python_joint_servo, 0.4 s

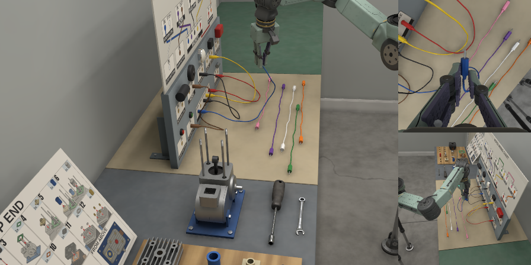R joints 54 110 -75 108 103 -103 113, 692 -10 183, 11 -18 -98, -83 -55 1, 11. Torso joints 610. Base. Camera 513 1501 812, 24 -82 -52, -97 -23 -8
arm.servo_j([0.943, 1.922, -1.303, 1.882, 1.796, -1.793, 1.967])
arm.gripper.move(0.011)
torso.move(0.610)
base.move(0.000, 0.000, 0.000)

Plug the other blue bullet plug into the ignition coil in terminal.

arm.servo_j([0.628, 1.969, -1.381, 1.803, 1.702, -1.755, 1.894])
arm.gripper.move(0.000)
